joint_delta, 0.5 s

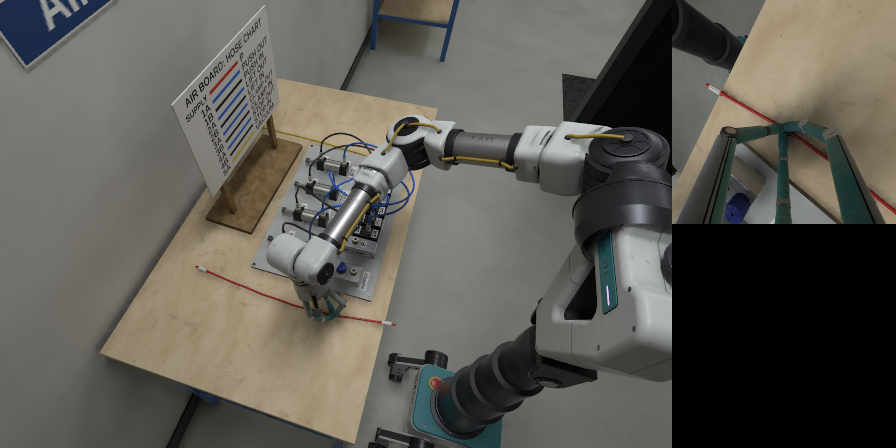R joints 67 22 -93 94 84 -86 69, 459 -20 864, -30 -2 -95, 95 6 -30, 0, tips 0 -6 199, 6 1 201, -6 2 201. Torso joints 491. Base. Camera 330 331 1841, 18 -53 -83, -95 -31 -1

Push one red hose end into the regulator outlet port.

R462579463728439517656500t500507498i487495495m513494495 B500500500
